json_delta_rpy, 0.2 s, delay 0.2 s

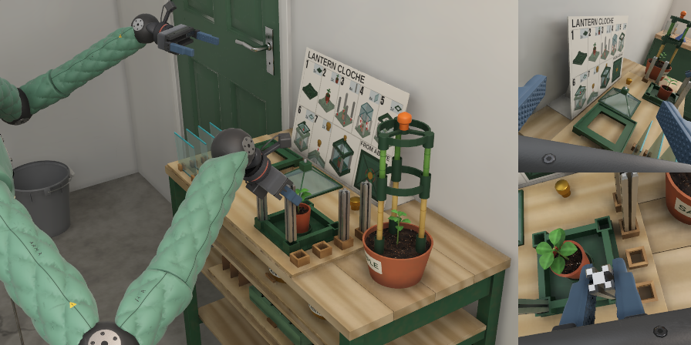R 749 -314 150, 65 14 -74, 21 -98 0, 17. L 738 360 289, 62 -78 -12, -78 -62 2, 110. Base. Camera 252 -1645 970, 27 84 -47, 95 -32 -4

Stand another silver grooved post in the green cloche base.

{"right": {"position": {"x": 0.0, "y": -0.1, "z": -9.5}, "grip": 0.00}}
